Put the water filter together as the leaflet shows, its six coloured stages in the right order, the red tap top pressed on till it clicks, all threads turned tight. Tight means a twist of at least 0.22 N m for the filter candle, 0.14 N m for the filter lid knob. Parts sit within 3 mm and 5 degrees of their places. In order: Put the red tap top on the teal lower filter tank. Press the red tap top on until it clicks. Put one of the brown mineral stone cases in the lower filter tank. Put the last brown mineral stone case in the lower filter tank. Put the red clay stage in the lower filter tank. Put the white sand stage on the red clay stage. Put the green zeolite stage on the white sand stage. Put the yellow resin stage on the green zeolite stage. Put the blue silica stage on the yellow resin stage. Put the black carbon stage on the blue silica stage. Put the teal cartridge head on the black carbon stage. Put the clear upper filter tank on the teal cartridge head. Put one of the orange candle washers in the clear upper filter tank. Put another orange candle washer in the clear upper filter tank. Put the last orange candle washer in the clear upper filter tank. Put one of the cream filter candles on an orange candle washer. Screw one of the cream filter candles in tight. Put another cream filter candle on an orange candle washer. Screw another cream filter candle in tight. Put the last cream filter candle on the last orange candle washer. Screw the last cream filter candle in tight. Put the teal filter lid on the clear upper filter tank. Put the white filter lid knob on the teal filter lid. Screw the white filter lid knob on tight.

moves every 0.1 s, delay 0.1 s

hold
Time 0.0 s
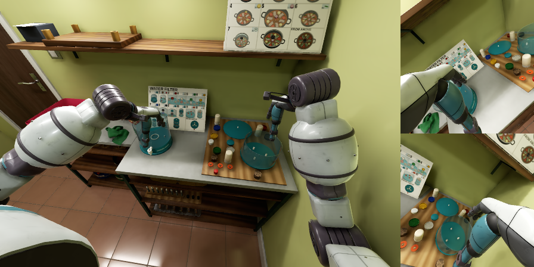C543 R577595367500600500529500596119t521486652i530630654m506630655e599626272 L450611371501600500471500404119t521513652i530370654m506370654e353594281 E517543

hold
Ri501500500m501500500
Ri503500500m502500500
Rm503500500
Ri503501500
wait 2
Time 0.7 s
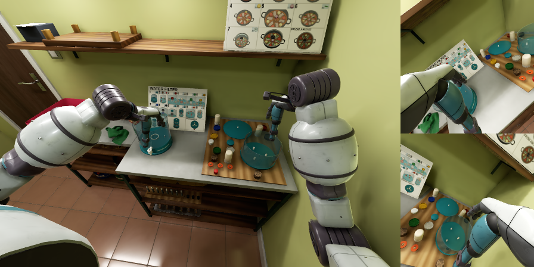C543 R577595367500600500529500596119t521486652i534630654m509630655e599626272 L450611371501600500471500404119t521513652i530370654m506370654e353594281 E517543

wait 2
B500501501
B501505505
B503510510
B504515514
B505519519
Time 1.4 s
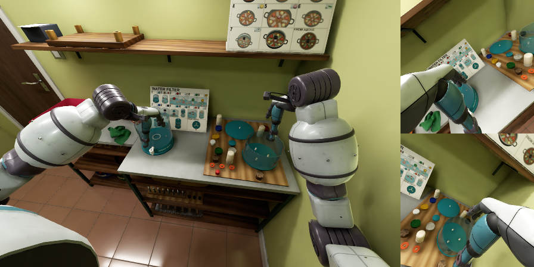C542 R576595367500600501529499596119t521486652i534630654m509630655e597626274 L449610371500600500471500404119t521513652i530370654m506370654e351594282 E517543

B507523523
B508527526
B508530529
B508533532
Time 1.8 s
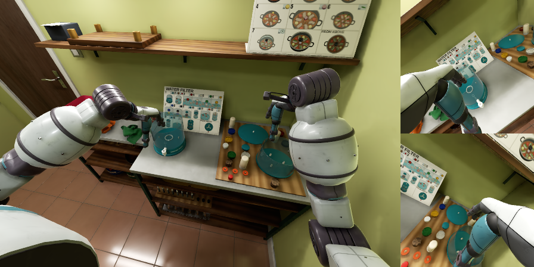C542 R577595367500600500529500596119t521486652i534630654m509630655e597626274 L450611371501600500471500404119t521513652i530370654m506370654e350594281 E517543

B509535534
B509536536
B509537537
B510537537
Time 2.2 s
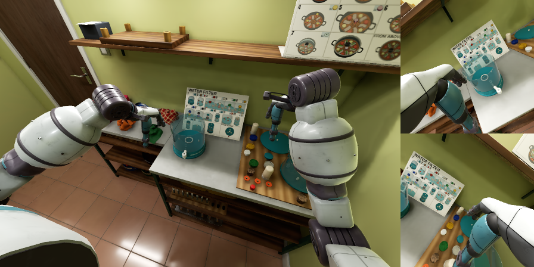C543 R577595367500600500529500596119t521486652i534630654m509630655e597626274 L450611370501600500471500404119t521513652i530370654m506370654e350594280 E517543

B510537536
B509536535
B508534533
B508531531
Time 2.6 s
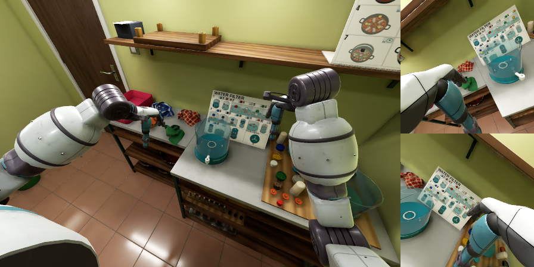C543 R577595367500600500529500596119t521486652i534630654m509630655e597625274 L450611370501600500471500404119t521513652i530370654m506370654e350594280 E517543

B508528528
B507524524
B505521520
B504517516
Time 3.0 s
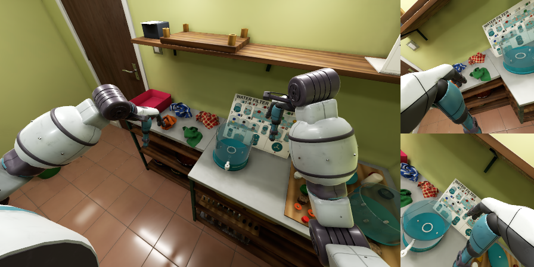C543 R577595367501600500529500596119t521486652i534630654m509630655e598625273 L450611370501600500471500404119t521513652i530370654m506370654e352594280 E517543

B503512512
B502507508
hold
hold
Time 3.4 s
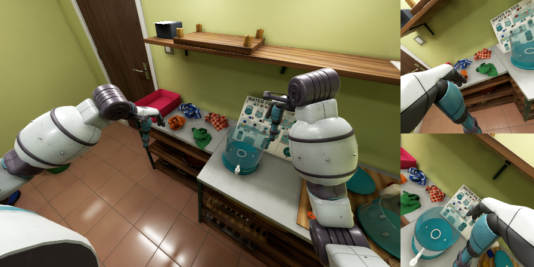C543 R577595367501600500529500596119t521486652i534630654m509630655e600625272 L450611370501600500471500404119t521513652i530370654m506370654e353594281 E517543

hold
hold
hold
hold
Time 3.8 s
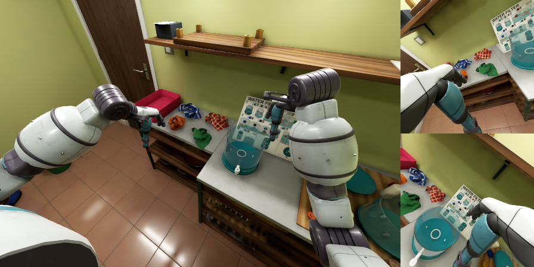C542 R577595367500600500529500596119t521486652i534630654m509630655e599626272 L450611371501600500471500404119t521513652i530370654m506370654e352594282 E517543

R500494500e497497501 L500495500e499494500
R501485500501500500500e492490501 L501486500501500500500e497485500
R501480500e489485498 L500481501e497479499
R500490499e487489494 L500490500e498483497
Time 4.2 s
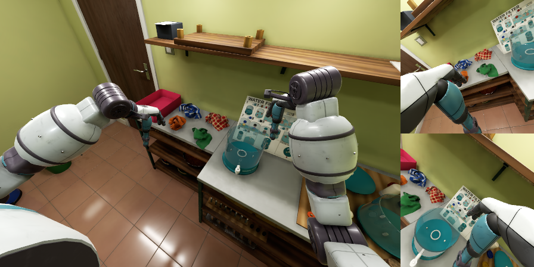C543 R577593369500600502529498596119t521486652i534630654m509630655e597624275 L450609373501600501471502404119t521513652i530370654m506370654e352591284 E517543

R499505500499500500500e488500494 L500503499499500500500e498491497
R499510500e493505497 L500508499
L500503500499500500500
hold
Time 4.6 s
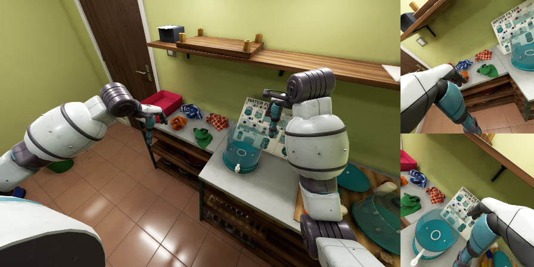C543 R578597372500600500529500596119t521486652i534630654m509630655e595627276 L452612376501600500471500404119t521513652i530370654m506370654e353592287 E517543

L500498500
E498499
E483496
E454489
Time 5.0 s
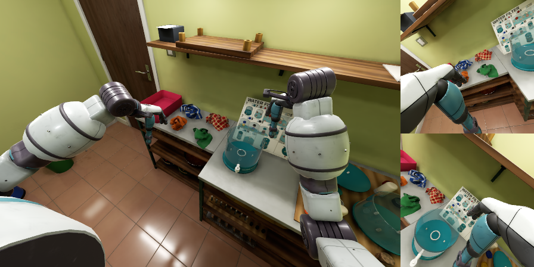C542 R577596373500600501529499596119t521486652i534630654m509630655e595627277 L451611376501600500472500404119t521513652i530370654m506370654e353592286 E517543

R500500501 E420481
E391474
E373470
E371469
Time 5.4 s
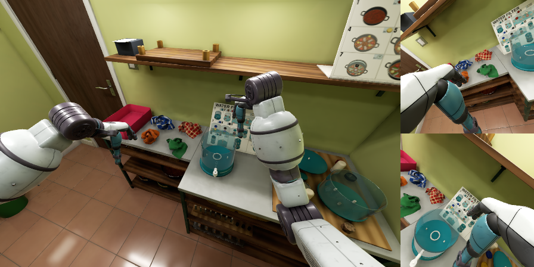C538 R524598389500600501495499600119t521486652i534630654m509630655e573629304 L403613348501600500506500400119t521513652i530370654m506370654e342593230 E497538

E384472
E412479
E448488
hold
